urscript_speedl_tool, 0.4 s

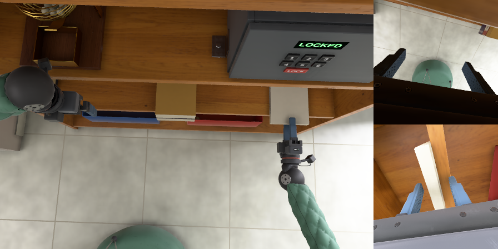R 382 1042 195, 3 0 100, 0 100 0, 50. L -313 759 172, 0 100 0, 100 0 -3, 110. Camera 1550, 0 98 18, 100 0 0

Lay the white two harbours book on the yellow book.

speedl(in_tool([0.003, 0.000, 0.016, 0.00, 0.00, 0.00]), a=5) # right
rq_move(139) # right
speedl(in_tool([0.000, -0.001, 0.000, 0.00, 0.00, 0.00]), a=5) # left
rq_move(0) # left
